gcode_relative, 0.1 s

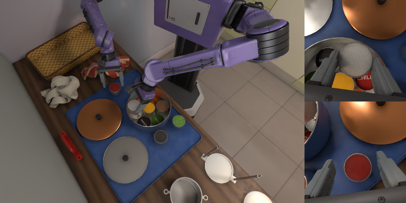R 507 -152 86, 39 32 -87, 64 -77 0, 75. L 545 10 105, 39 -23 -89, -52 -86 0, 59. Base. Camera 788 258 774, -39 -26 -88, -55 84 0

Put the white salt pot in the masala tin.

T1 G91 G1 X0.1 Y0.0 Z-5.6
T2 G91 G1 X-0.1 Y-0.2 Z-10.3 A0.0 B0.0 C0.0 S46.1
